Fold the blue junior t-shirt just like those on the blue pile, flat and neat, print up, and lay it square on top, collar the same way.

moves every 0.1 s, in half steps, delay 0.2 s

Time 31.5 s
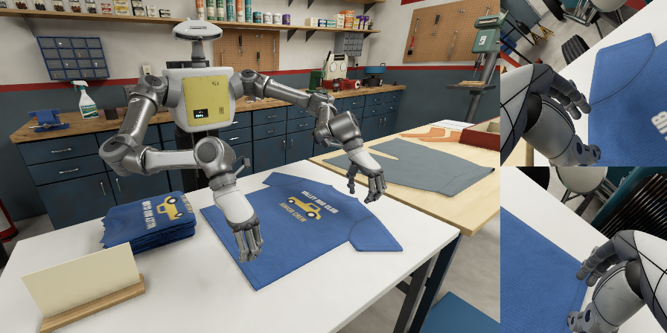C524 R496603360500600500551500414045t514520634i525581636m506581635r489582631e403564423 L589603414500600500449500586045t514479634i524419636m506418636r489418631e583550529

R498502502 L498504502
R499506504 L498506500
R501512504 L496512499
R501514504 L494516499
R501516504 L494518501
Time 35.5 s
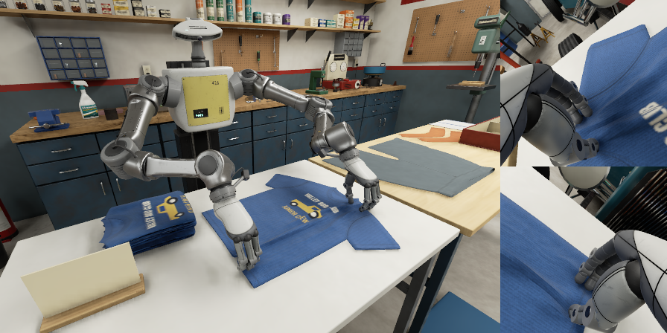C524 R496611360501600498551498414029t515529634i525574635m506574635r489575631e402567424 L587612413501600498449502586030t515472634i525426635m506426635r489425631e581555528

Rt501515497i499493499m500496499 Lt501485497i499506499m500504499r500504500
Rt502520494i499490497m500495498 Lt501484496i499508498m500505499
Rt502522492i499488496m500493498r500498500 Lt501485495i499509497m500505498r500502500
R501502504t501518493i499489497m500494498r500498500 Lt501485494i499510497m500507498r500503500
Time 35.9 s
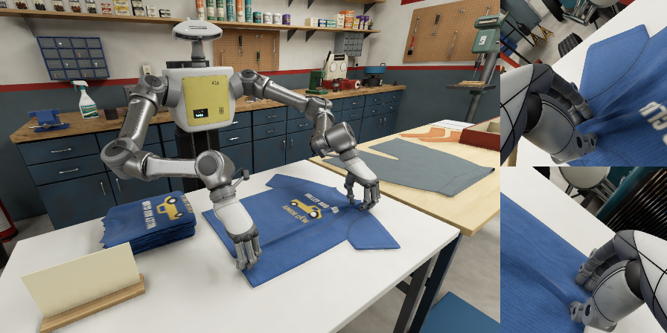C524 R495612360501600498551498414020t516535633i524571635m506572635r489570631e402567424 L587612413501600498449502586016t517462632i524430635m506429635r489430631e581555528

Rt500511496m500495499r500498500 Lt500491496m500505499r500503500
Rt500511495i499491497m500496499r500497500 Lt500488495i499509498m500505499r500503500
Rt500513495i499490497m500496499r500497500 Lt500486494i499510497m500505499r500503500
Rt500513494i499489496m500496499r500497500 Lt501485494i499511497m500505499
